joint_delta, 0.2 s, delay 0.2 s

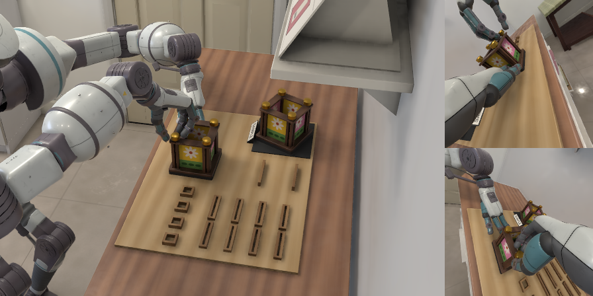R joints 140 22 -84 111 87 -63 34, 603 201 140, 0 2 -100, 48 88 2, 27, tips 22 34 153, 33 82 154, 9 82 154. L joints 16 71 35 130 91 -70 -24, 549 405 0, 19 5 -98, -63 77 -8, 36, tips 73 -127 92, 38 -177 119, 6 -190 126. Torso joints 285. Base. Camera 1351 -858 1114, -39 68 -62, 87 49 0

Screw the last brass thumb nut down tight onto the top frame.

R498502500503495504502486t500507500i500492500m500494500 L500537477497494497516496t500500500i500502503m503507507 B500500500
